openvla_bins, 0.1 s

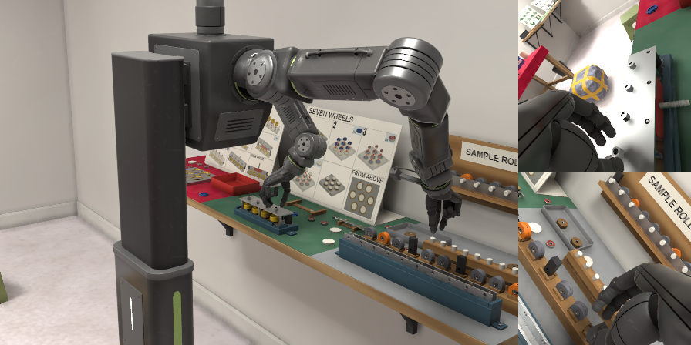R 394 120 1414, 0 96 26, 60 -21 77, 16, tips 12 25 104, 20 54 105, 5 54 106, -8 33 55, -18 33 50. L 48 87 1797, 0 96 27, 97 7 -24, 20, tips 12 -23 104, 20 -56 105, 5 -56 105, -8 -35 51, -18 -33 47. Base. Camera 640, 1 -96 -27

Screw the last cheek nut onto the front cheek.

128 128 128 128 128 128 52 128 128 128 128 128 128 128 128 128 128 128 128 128 128 128 128 128 128 128 90 118 59 128 128 128 128 128 128 128 128 128 128 128 129 128 128 128 128 128 128
